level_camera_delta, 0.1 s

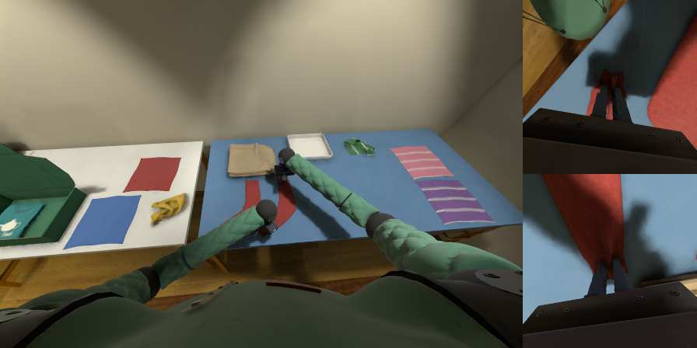R 129 854 617, 0 100 0, -100 0 -9, 13. L 21 854 318, 0 100 0, -63 0 78, 11. Base. Camera 1668, 0 79 61, 100 0 0

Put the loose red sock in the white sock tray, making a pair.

R500503500500500500499 L500502500500500500498 B500500500
